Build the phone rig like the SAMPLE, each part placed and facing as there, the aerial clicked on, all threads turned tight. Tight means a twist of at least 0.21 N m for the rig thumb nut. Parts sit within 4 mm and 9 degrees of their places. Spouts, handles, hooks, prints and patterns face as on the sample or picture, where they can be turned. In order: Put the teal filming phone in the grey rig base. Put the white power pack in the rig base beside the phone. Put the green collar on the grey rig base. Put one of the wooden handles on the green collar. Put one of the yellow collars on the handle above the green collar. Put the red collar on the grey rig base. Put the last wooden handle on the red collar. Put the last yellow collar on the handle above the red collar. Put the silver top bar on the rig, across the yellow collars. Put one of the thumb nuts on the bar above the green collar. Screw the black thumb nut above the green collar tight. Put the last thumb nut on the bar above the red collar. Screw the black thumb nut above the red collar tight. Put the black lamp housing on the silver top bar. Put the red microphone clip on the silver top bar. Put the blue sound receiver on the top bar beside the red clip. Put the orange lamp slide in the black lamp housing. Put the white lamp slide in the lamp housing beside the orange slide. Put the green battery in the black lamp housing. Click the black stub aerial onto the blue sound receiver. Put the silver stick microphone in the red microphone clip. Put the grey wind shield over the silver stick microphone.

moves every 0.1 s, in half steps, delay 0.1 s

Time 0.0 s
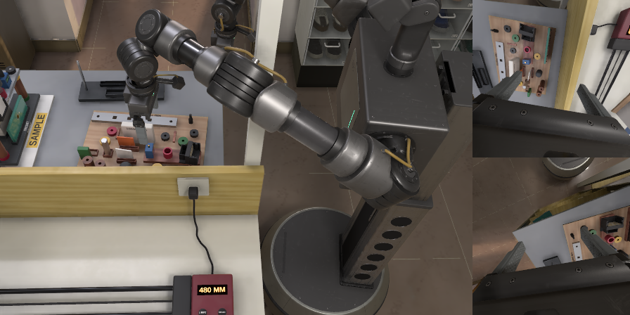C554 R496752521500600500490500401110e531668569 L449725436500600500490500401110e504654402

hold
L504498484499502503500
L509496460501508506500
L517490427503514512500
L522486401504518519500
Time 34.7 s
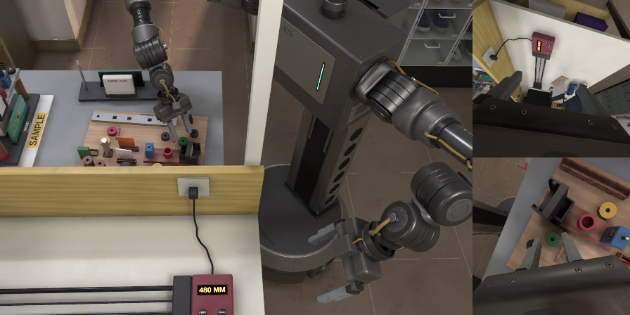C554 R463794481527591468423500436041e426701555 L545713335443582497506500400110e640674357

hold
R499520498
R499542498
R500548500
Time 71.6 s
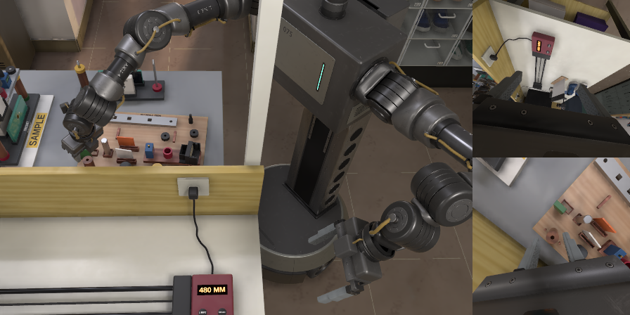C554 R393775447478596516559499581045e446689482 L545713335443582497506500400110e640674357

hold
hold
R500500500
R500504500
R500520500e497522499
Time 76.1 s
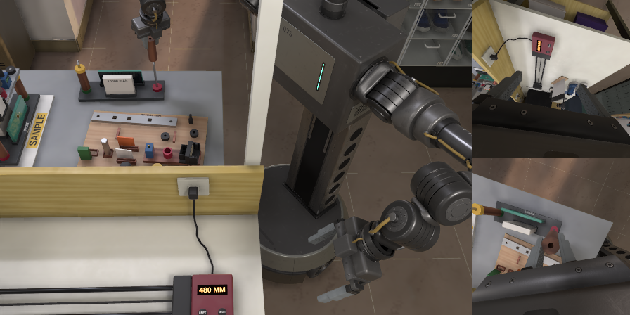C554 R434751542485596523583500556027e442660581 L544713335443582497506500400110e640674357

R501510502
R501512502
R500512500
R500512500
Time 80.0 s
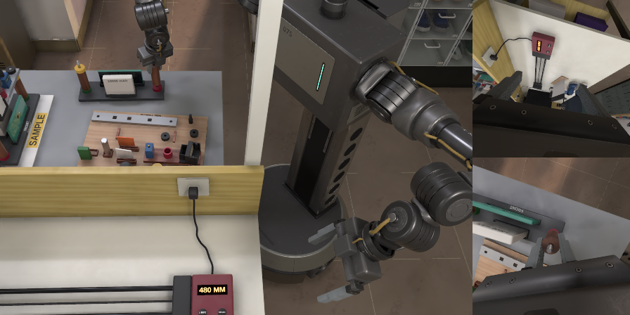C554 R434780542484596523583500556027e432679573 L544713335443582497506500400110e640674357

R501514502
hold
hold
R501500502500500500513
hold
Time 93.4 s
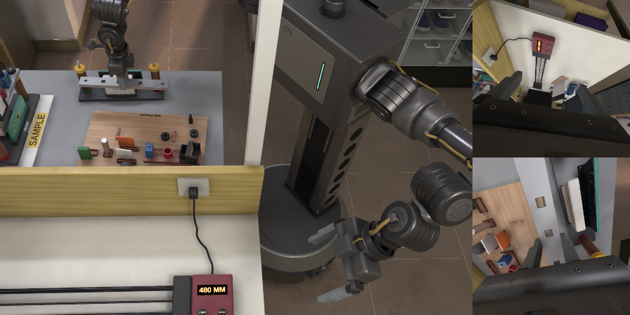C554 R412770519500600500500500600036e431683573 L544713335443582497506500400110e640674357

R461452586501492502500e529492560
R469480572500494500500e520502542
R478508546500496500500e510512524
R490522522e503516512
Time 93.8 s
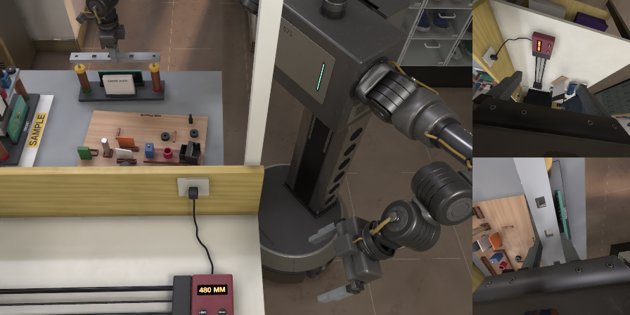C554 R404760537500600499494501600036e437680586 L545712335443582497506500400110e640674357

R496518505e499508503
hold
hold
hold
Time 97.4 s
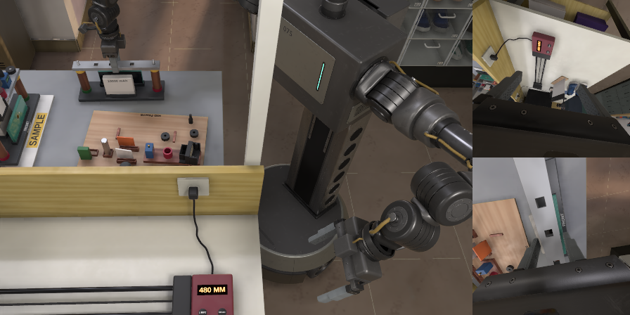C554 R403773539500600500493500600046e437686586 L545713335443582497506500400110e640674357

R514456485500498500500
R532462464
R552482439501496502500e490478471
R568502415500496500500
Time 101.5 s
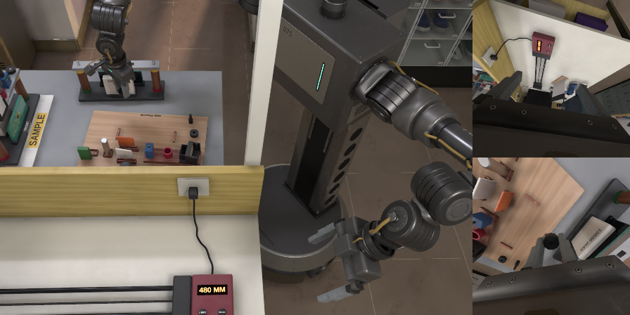C554 R410774511500600500422501563029e429680564 L545713335443582497506500400110e640674357

R386456577501436502500
R386458575501436502500
R390464570501438502500
R404478562501444502500e489506458
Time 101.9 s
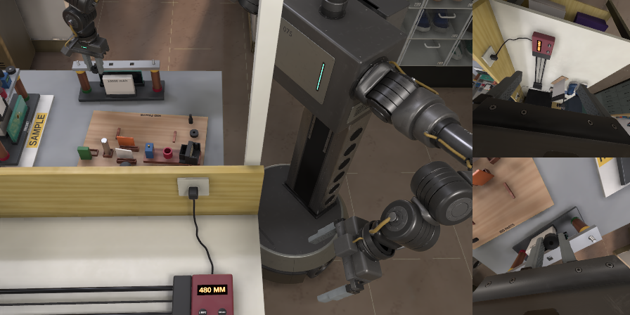C554 R387765527501600499403501523029e430676566 L545712335443582497506500400110e640674357

R431498544501460502500e486522462
R462516525501476502500
R483516510
hold
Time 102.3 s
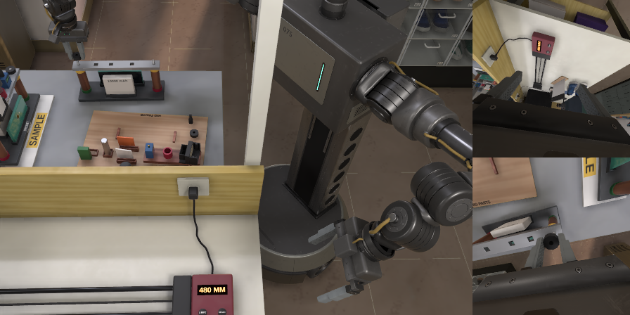C554 R372763537500600499400500495029e428679559 L544713335443582497506500400110e640674357

hold
hold
hold
hold
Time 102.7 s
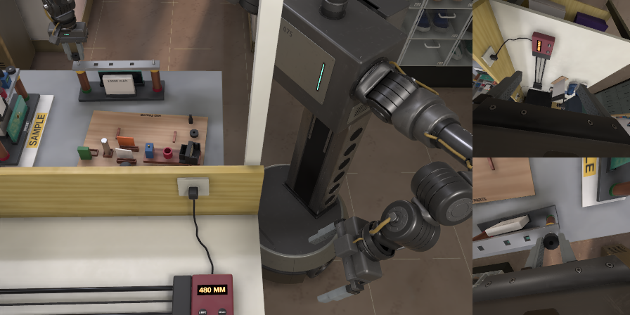C554 R372764537500600499400500493029e428679559 L545713335443582497506500400110e640674357

hold
R500502500
R501506497
R501508497
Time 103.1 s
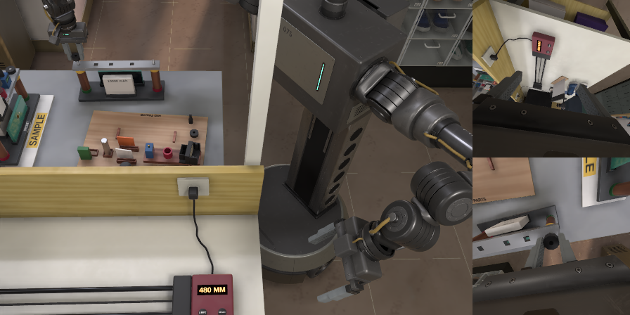C554 R371765537500600499400500493029e428679559 L545713335443582497506500400110e640674357

R500510500
R501510502
R501510502
R500510500
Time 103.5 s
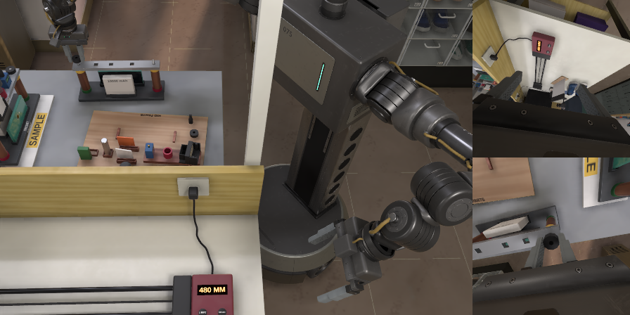C554 R372766537500600499400500493029e428680558 L544713335443582497506500400110e640674357

R500510500
R500510500
R500510500
hold
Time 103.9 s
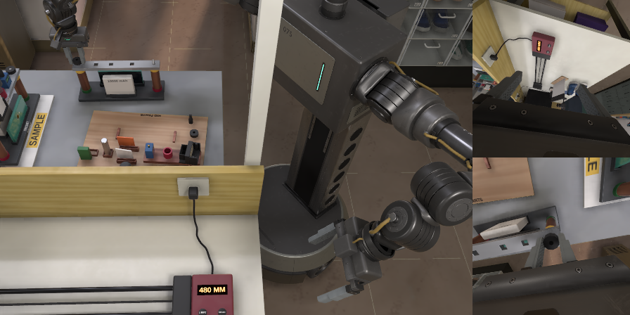C554 R372769537500600500400500493029e428682558 L545713335443582497506500400110e640674357

hold
hold
R500504500502546499500
R500504500500594500500
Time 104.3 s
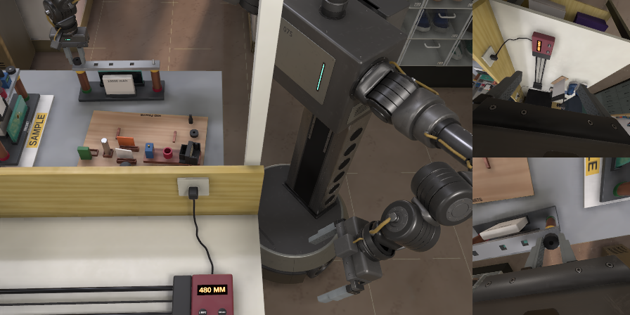C554 R372769537500600500400500496029e428682558 L545713335443582497506500400110e640674357

R500504500500618500500
R500504500500622500500
R500504500500622500500
R499504498500622500500
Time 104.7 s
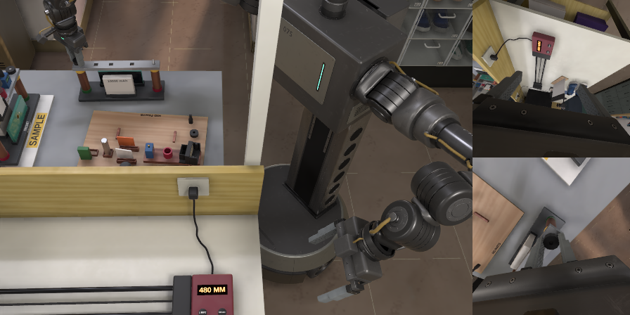C554 R371769537500600500428500569029e427685559 L545713335443582497506500400110e640674357

R499504498500622500500e498508497
R500504500500622500500e500500500
R500504500500620500500
R500504500500616500500e500500500
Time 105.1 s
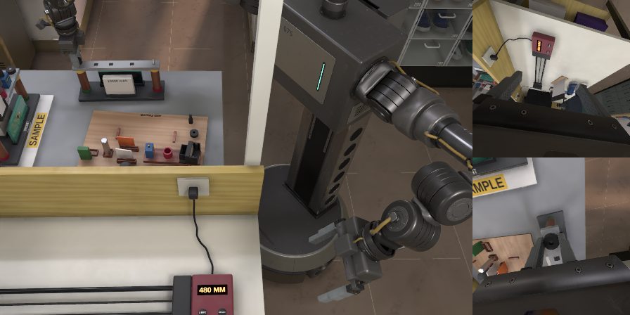C554 R371769537500600500503500600029e427687559 L545713335443582497506500400110e640674357

R500504500500592500500
R500504500500562500500
R500504500500546500500
R500504500500542500500e500500500
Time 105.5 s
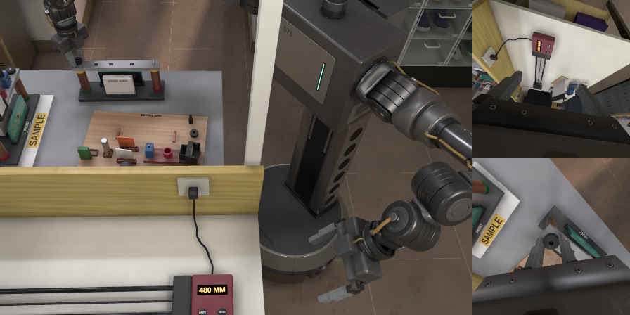C554 R372769537500600500557500582029e427687559 L545713335443582497506500400110e640674357

R500504500500540500500
R500504500500546500500
R498504501500572500500e500500500
R498504501500600500500
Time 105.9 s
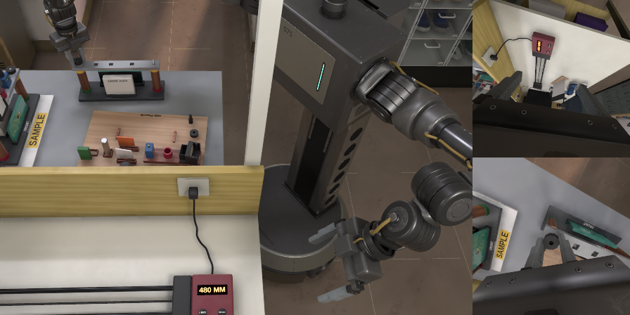C554 R372769537500600500580500560029e427688559 L545713335443582497506500400110e640674357

R500504500500618500500e501496502
R500504500498622501500
R500504500500622500500e501496502
R500504500500622500500
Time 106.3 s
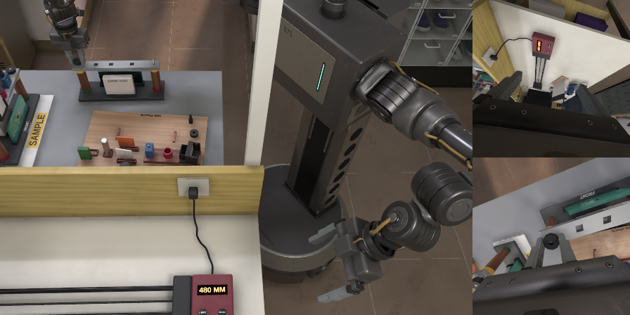C554 R372769537500600500599500485028e427687559 L545713335443582497506500400110e640674357

R500504500500622500500e500500500
R500504500500622500500e501496502
R500504500500620500500
R500504500500622500500e500502500
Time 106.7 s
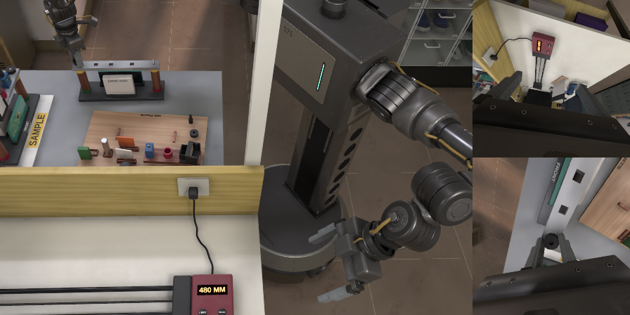C554 R372769537500600500554500416028e427687559 L545713335443582497506500400110e640674357

R500504500500622500500
R500504500500614500500e500500500
R500504500500576500500
R500504500500532500500
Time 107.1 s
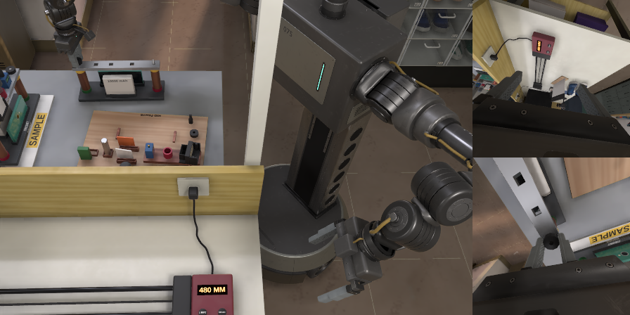C554 R372769537500600500478500403028e427687559 L545712335443582497506500400110e640674357

hold
hold
R500500500
hold
hold
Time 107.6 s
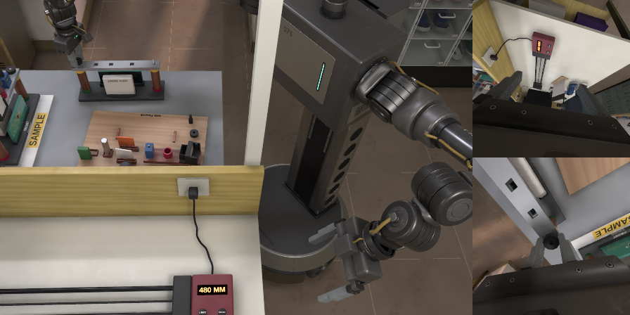C554 R372769537500600500471500404028e427687559 L545713335443582497506500400110e640674357

hold
R500500500500500500510
R500500500500500500508
hold
hold
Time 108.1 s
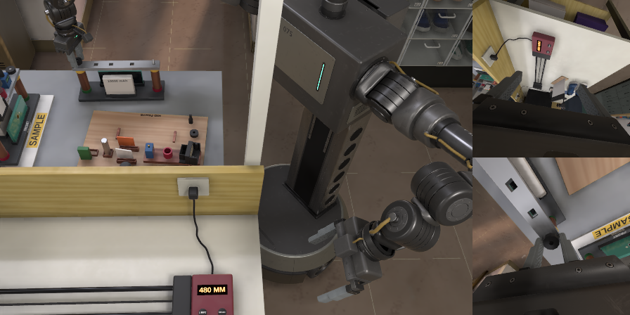C554 R372769537500600500471500404036e427687559 L545713335443582497506500400110e640674357

R500500500500496500500
R500502500500460500500
R500502500500412500500
R500502500500380500500
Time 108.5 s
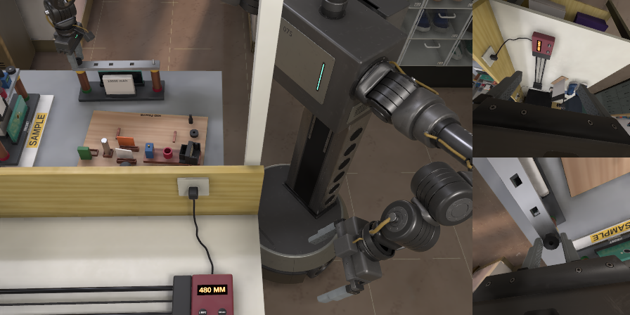C554 R372769537500600500489500401036e427687559 L545713335443582497506500400110e640674357

R500502500500372500500e502478496
R500500500500372500500
R503498501500372500500
R501500502500372500500e500498500
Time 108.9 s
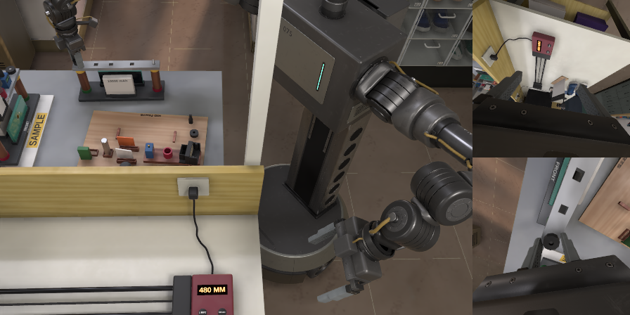C554 R371769537500600500570500429036e427683558 L545713335443582497506500400110e640674357

R500500500500372500500
R498502501500372500500e500504500
R500500500500372500500e500502500
R500500500500370500500
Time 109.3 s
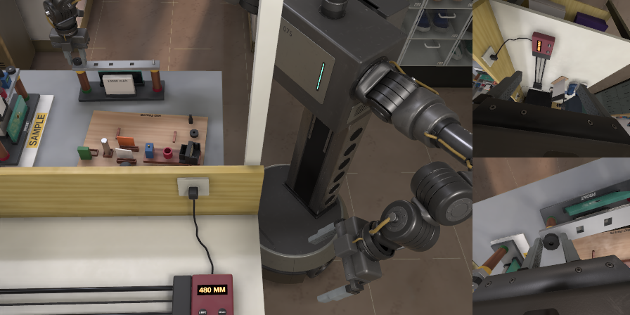C554 R372770537500600500599500510036e427683558 L544713335443582497506500400110e640674357

R500498500500370500500e500500500
R500498500500372500500
R501500502500372500500e500504504
R500500500500372500500
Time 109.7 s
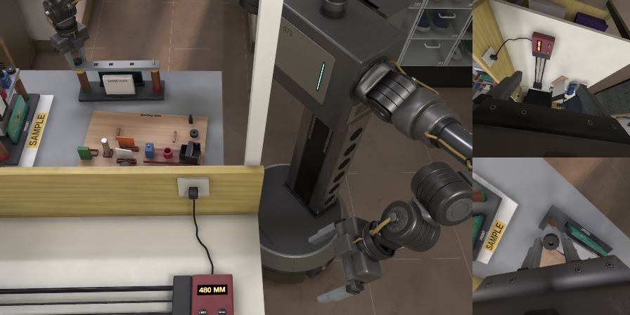C554 R372769537500600500554500584036e427683558 L545713335443582497506500400110e640674357

R500500500500370500500e501506506
R500500500498370501500
R500500500500372500500e501500502
R500500500500372500500e500500500
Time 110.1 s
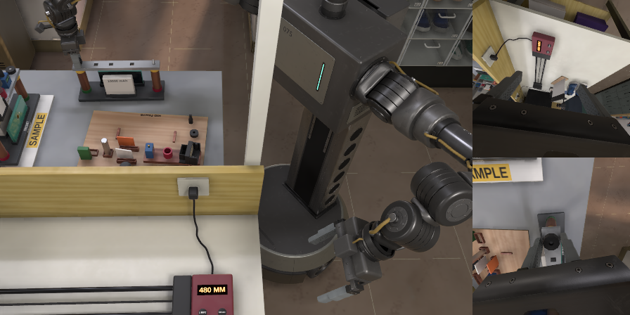C554 R372770537500600500467500594036e427683558 L545713335443582497506500400110e640674357

R500500500500370500500e499504498
R500500500500372500500e500506504
R500500500500374500487
R501500502500412500500
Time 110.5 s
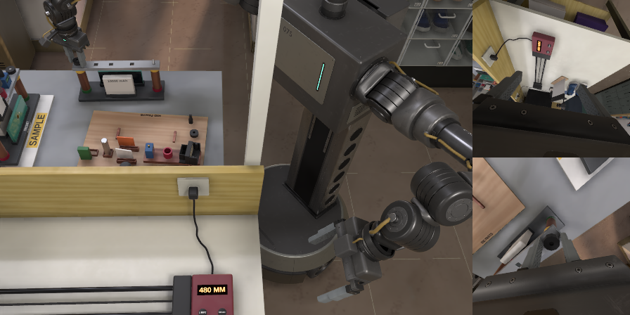C554 R372769537500600500406500533036e427683558 L545713335443582497506500400110e640674357

R501500502500460500500
R500500500500492500493
R500500500500502500500
R500500500500540500500
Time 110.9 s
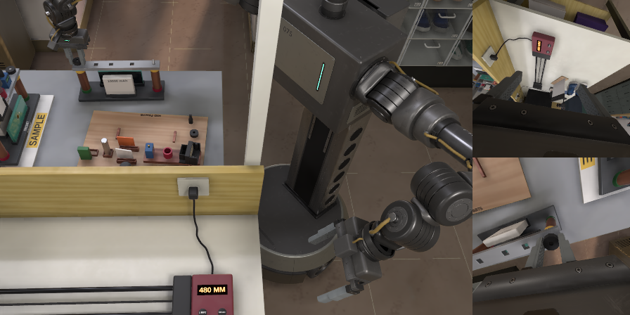C554 R372770537500600500400500505027e427683558 L545713335443582497506500400110e640674357

R500500500500588500500
R500500500500620500500
R500500500500628500500
R500500500500630500500
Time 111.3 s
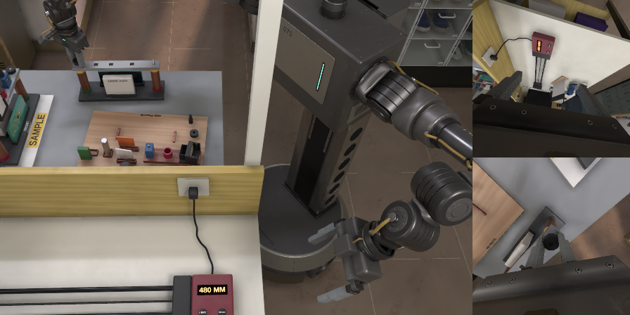C554 R372770537500600500422500562027e427685558 L544713335443582497506500400110e640674357

R500500500500628500500e499510503
R500500500500628500500
R500500500500628500500e500500500
R500500500500630500500e501494502
